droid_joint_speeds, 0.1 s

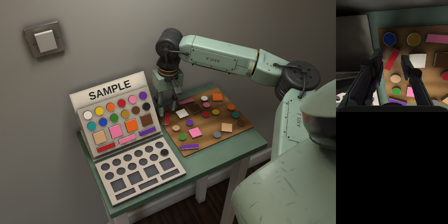R joints 54 99 -83 97 -78 93 -129, 745 -28 55, 0 7 -100, -13 -99 -7, 33. Torso joints 560. Base. Camera 63 354 833, 61 -35 -72, -51 -86 -1

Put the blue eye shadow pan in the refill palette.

[-0.10, -0.05, -0.05, -0.20, -0.07, -0.06, -0.20, 0.72, 0.000, 0.000, 0.000, 0.00]
